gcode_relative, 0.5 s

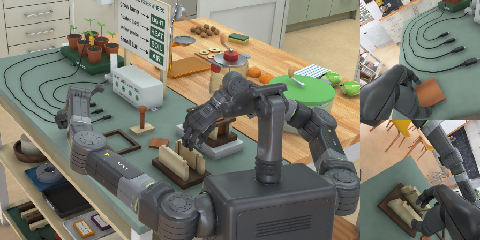R 447 44 106, 27 14 -95, -42 91 1, 34, tips 15 23 124, 24 72 126, 6 71 126, -10 40 66, -21 39 59. L 767 372 15, 13 -21 -97, -87 -49 -1, 38, tips 16 -6 125, 15 -75 125, 7 -44 70, -10 -40 62, -21 -39 56. Base. Camera -887 557 947, 83 -29 -47, -30 -95 5

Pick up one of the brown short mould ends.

T1 G91 G1 X6.3 Y0.3 Z20.7 A9.7 B1.2 C-6.9 S19.3
T1 M100 (thumb) 0.2 6.7 0.1
T1 M100 (index) 0.5 -7.1 -0.2
T1 M100 (middle) -0.3 -5.9 -0.1
T2 G91 G1 X-10.5 Y-15.5 Z31.1 A-1.9 B-0.3 C-5.3 S22.7
T2 M100 (thumb) -0.2 -1.5 -1.1
T2 M100 (index) 0.0 1.2 -0.6
T2 M100 (middle) 0.0 -0.1 -4.3
T2 M100 (ring) 0.1 -0.9 -4.0
T2 M100 (little) -0.6 -0.2 -2.3
